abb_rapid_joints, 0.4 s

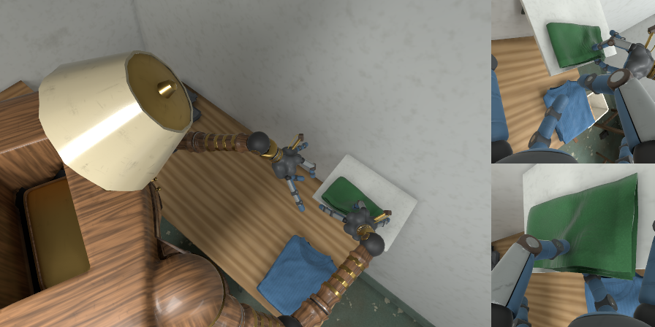R joints 44 34 -62 83 -123 63 -39, 821 -131 1208, 42 56 -71, -43 -57 -70, 22, tips 0 -21 178, 139 0 163, 0 21 178, -139 0 163. L joints 65 31 -92 128 -155 74 13, 662 54 1345, 62 -41 -67, 56 -37 74, 30, tips 0 25 179, 144 0 160, 0 -25 179, -146 0 158. Torso joints 761. Base. Camera 114 -361 2520, 26 42 -87, 90 -44 6
T_ROB_R: MoveAbsJ [44.0,34.5,-62.1,82.8,-122.8,62.6,-39.1], vmax, fine, tool0;
T_ROB_R: g_MoveTo 22.4;
T_ROB_R: Set_thumb [0.0,-20.6,178.3];
T_ROB_R: Set_index [139.3,0.1,163.1];
T_ROB_R: Set_middle [0.1,21.4,177.8];
T_ROB_R: Set_ring [-138.6,-0.1,163.3];
T_ROB_L: MoveAbsJ [65.0,30.6,-91.8,127.5,-154.6,73.8,12.6], vmax, fine, tool0;
T_ROB_L: g_MoveTo 30.4;
T_ROB_L: Set_thumb [0.0,25.2,178.8];
T_ROB_L: Set_index [143.7,0.0,159.7];
T_ROB_L: Set_middle [-0.2,-24.7,179.1];
T_ROB_L: Set_ring [-145.9,-0.1,157.6];
Set_torso [761.5];
Set_base [0.0,0.0,0.0];

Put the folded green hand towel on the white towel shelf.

T_ROB_R: MoveAbsJ [46.2,32.9,-61.4,89.8,-129.0,67.2,-31.1], vmax, fine, tool0;
T_ROB_R: g_MoveTo 23.8;
T_ROB_R: Set_thumb [0.0,-20.5,178.3];
T_ROB_R: Set_index [141.6,0.1,160.8];
T_ROB_R: Set_middle [0.1,22.4,177.8];
T_ROB_R: Set_ring [-142.1,-0.1,160.9];
T_ROB_L: g_MoveTo 30.5;
T_ROB_L: Set_thumb [0.0,25.7,178.9];
T_ROB_L: Set_index [146.5,0.0,157.0];
T_ROB_L: Set_middle [0.1,-25.2,178.7];
T_ROB_L: Set_ring [-146.1,-0.1,157.8];
Set_base [0.1,0.0,0.0];
